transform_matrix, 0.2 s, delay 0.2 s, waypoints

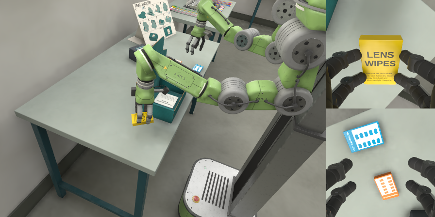R 467 -401 942, 0 0 -100, 31 95 0, 75, tips 19 -46 147, 18 45 146, -18 45 147, -18 -45 147. L 494 272 916, 0 0 -100, -53 85 0, 50, tips 18 32 147, 18 -33 146, -18 -28 145, -18 28 145. Base. Camera 255 860 1506, 20 -74 -65, -92 -37 13
right matrix: -0.951 0.310 -0.001 0.467 0.310 0.951 0.001 -0.401 0.001 0.000 -1.000 0.942; gripper: 0.075; thumb: 0.019 -0.046 0.147; index: 0.018 0.045 0.146; middle: -0.018 0.045 0.147; ring: -0.018 -0.045 0.147
left matrix: -0.851 -0.526 -0.005 0.494 -0.526 0.851 -0.003 0.272 0.006 0.000 -1.000 0.916; gripper: 0.050; thumb: 0.018 0.032 0.147; index: 0.018 -0.033 0.146; middle: -0.018 -0.028 0.145; ring: -0.018 0.028 0.145
base: 0.000 0.000 0.000

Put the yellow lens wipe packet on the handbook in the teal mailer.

right matrix: -0.955 0.297 0.002 0.462 0.297 0.955 0.003 -0.404 -0.001 0.003 -1.000 0.943; thumb: 0.019 -0.045 0.147; index: 0.018 0.045 0.147; middle: -0.018 0.046 0.147; ring: -0.018 -0.046 0.147
left matrix: -0.850 -0.527 -0.001 0.491 -0.527 0.850 0.000 0.270 0.001 0.000 -1.000 0.917; gripper: 0.035; thumb: 0.018 0.023 0.145; index: 0.018 -0.019 0.143; middle: -0.018 -0.023 0.144; ring: -0.018 0.020 0.144
base: -0.059 -0.021 0.000
